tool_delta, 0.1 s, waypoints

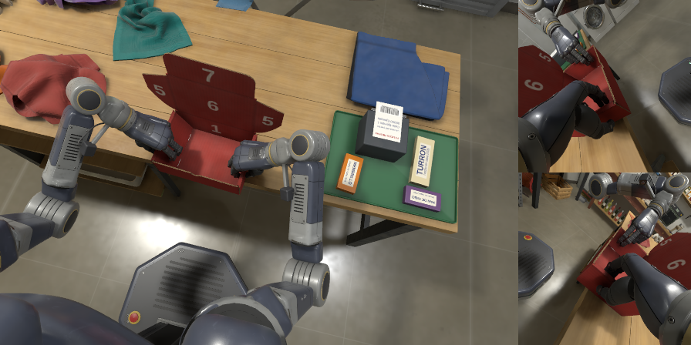R -2 782 266, -10 99 2, -99 -11 13, 3, tips 18 39 123, 24 58 124, 6 56 123, -10 44 55, -22 42 51. L -224 778 319, 1 100 0, -97 1 23, 35, tips 15 -25 124, 23 -75 125, 6 -75 125, -10 -41 63, -22 -39 57. Base. Camera 1610, 4 95 32, 100 -5 0

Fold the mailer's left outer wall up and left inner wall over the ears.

R502500513500501501497t502533482i497485494m499487493r500499501l501499501 L498502500509500500494t500499499i500504500m500504499r500500500l500500500 B500500500
